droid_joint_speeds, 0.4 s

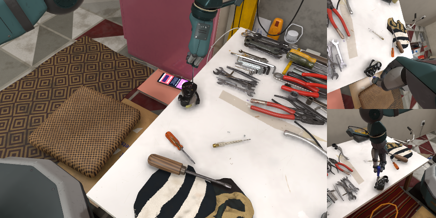R joints 23 70 37 87 124, 672 -243 546, 33 40 -86, -79 -38 -48, 0, tips 28 43 123, 18 60 107, 4 48 121. Torso joints 286. Camera 80 -556 1086, 53 37 -76, 58 -82 0

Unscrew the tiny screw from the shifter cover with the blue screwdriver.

[0.00, 0.02, -0.04, 0.02, 0.00, 1.00, 0.000, 0.000, 0.000, 0.000, 0.000, 0.000, 0.000, 0.000, 0.000, 0.000]
